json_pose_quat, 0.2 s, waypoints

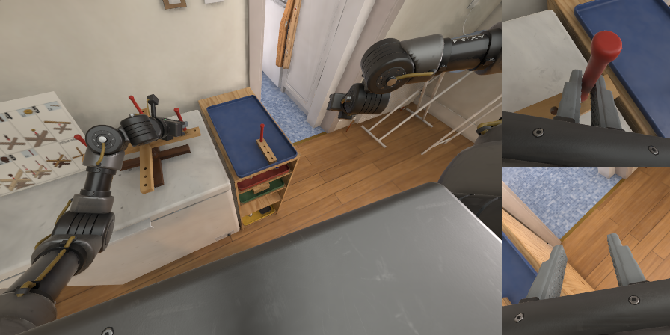R 512 -487 1080, 64 -37 -67, -50 -86 0, 46. L 692 67 1007, 67 -45 -59, -56 -83 0, 12. Base. Head -19 57. Camera 117 -23 1484, 52 -18 -84, -32 -95 0
{"right": {"position": [0.512, -0.487, 1.080], "rotation": [0.106, 0.882, -0.238, 0.392], "gripper": 0.046}, "left": {"position": [0.692, 0.067, 1.007], "rotation": [0.130, 0.853, -0.261, 0.433], "gripper": 0.012}, "base": [0.000, 0.000, 0.000], "head": [-0.327, 0.994]}

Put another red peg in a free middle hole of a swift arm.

{"right": {"position": [0.511, -0.486, 1.080]}, "left": {"position": [0.692, 0.066, 1.004], "rotation": [0.130, 0.855, -0.261, 0.429], "gripper": 0.000}, "base": [-0.001, 0.000, -0.001], "head": [-0.324, 0.993]}
